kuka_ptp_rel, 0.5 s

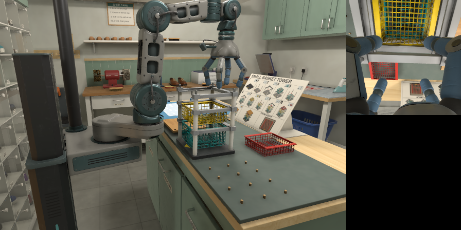R joints 46 -41 -2 92 -1 91 -43, 482 -145 278, -2 0 -100, 78 63 -1, 104, tips 0 -60 157, 59 0 157, 0 62 157, -60 0 157. Torso joints 587. Base. Camera -86 -868 391, 42 87 -26, 90 -43 -1

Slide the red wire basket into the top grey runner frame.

PTP_REL {A1 -4.06, A2 11.38, A3 3.58, A4 -2.34, A5 1.56, A6 -10.67, A7 -7.89}
GRIP(101.6)
SET_thumb({thumb_x 0.0, thumb_y 0.9, thumb_z 0.0})
SET_middle({middle_x 0.0, middle_y -1.2, middle_z -0.1})
SET_ring({ring_x 0.5, ring_y 0.0, ring_z 1.0})
